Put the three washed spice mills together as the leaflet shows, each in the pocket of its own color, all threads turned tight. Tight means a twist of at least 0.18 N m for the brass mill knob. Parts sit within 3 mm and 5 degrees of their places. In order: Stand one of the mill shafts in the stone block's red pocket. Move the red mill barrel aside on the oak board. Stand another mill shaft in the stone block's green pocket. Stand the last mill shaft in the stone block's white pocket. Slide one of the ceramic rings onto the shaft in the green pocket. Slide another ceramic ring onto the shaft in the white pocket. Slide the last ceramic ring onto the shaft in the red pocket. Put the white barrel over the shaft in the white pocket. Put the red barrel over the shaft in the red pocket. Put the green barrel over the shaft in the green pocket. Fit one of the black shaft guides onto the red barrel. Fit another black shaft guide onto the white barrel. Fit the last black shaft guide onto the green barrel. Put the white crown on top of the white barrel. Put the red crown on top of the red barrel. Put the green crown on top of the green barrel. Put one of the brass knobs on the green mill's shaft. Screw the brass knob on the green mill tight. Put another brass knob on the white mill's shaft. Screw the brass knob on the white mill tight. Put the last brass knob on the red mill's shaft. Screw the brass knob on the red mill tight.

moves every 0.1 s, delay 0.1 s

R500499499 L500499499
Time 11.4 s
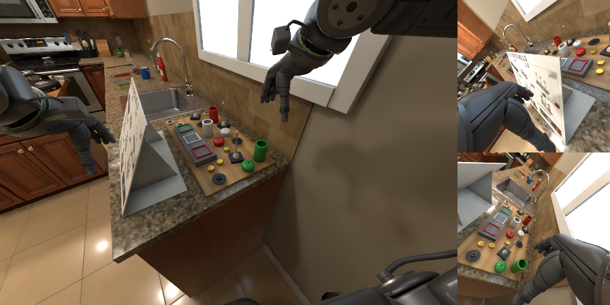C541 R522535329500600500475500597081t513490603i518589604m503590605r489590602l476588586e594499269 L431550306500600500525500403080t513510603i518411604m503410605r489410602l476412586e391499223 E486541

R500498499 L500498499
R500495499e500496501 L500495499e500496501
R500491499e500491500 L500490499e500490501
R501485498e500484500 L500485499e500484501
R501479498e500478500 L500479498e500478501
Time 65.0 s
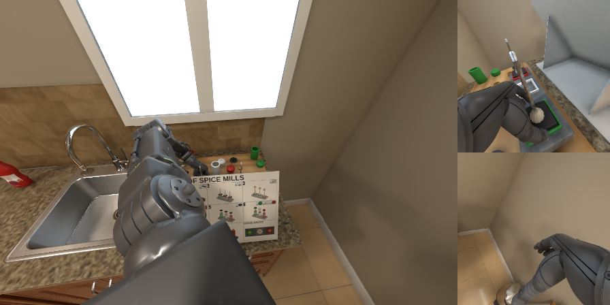C542 R603535233500600500585500553081t513490603i518589604m503590605r489590602l476588586e568498146 L462659371506590457401501489034t511493605i511429605m505462552r491464547l482465543e440567341 E558542

Lt502503500i501498500m500500505
Lt501501500m500500506r500502506l501502504
Lm500500505l500500503
Lt500499500m500500504r500500503l500500503
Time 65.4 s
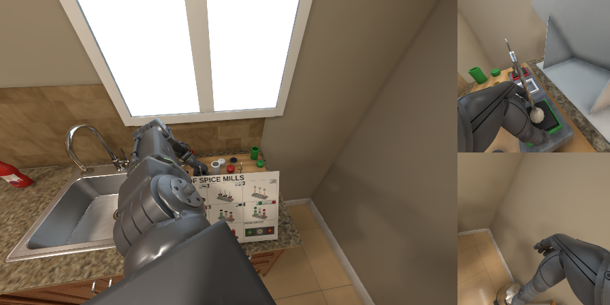C542 R603535233500600500585500553081t513490603i518589604m503590605r489590602l476588586e568498146 L462659371506590457401501489038t512496605i512427605m505463557r492465550l482466545e440567341 E558542

Lm500500503r500500502l500500502
Lr500500502
hold
L500498498l500500501
L500491498r500500501
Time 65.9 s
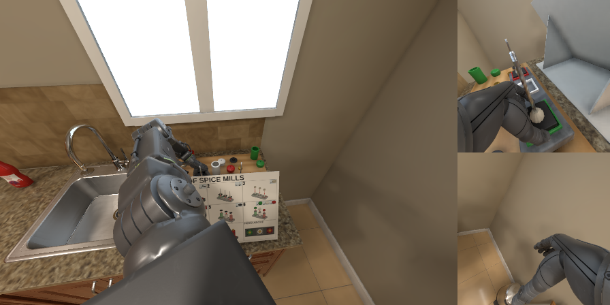C542 R603535233500600500585500553081t513490603i518589604m503590605r489590602l476588586e568498146 L462659371506590457401502489037t512495605i512427605m505463562r492466555l482466549e440567341 E558542

L500481499
L500464499
L500449498l501501500
L505438497
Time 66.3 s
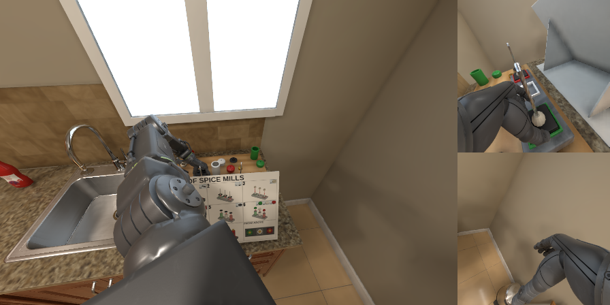C542 R603535233500600500585500553081t513490603i518589604m503590605r489590602l476588586e568498146 L462655371506590457401501489037t512495605i512427605m505463562r492466556l482466549e437563340 E558542

L511433494l501501501e466459479
L521433491
L531437488
L541445485
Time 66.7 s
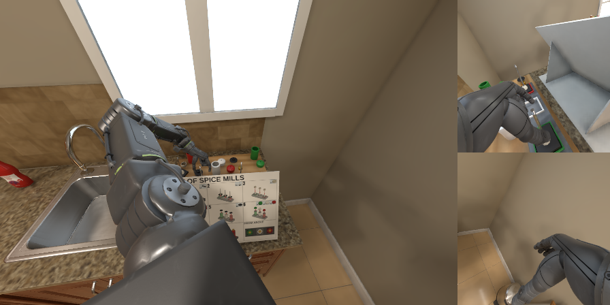C542 R603535233500600500585500553081t513490603i518589604m503590605r489590602l476588586e568498146 L466635370506590457401501489037t512495605i512427605m505463562r492466556l482468550e427549334 E558542

L550452482
L557460480
L561466479
L560471479
